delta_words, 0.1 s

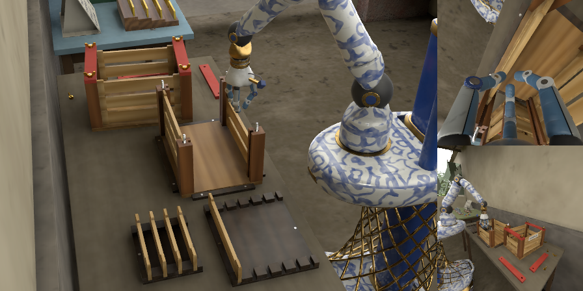R 67 989 1554, 1 100 0, -97 1 -26, 18, tips 0 -17 147, 15 9 147, -15 9 147. Base. Camera 1953, 0 59 80, 100 0 0

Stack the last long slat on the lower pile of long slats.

R close 11t500506500i495497500m505497500 B500500500
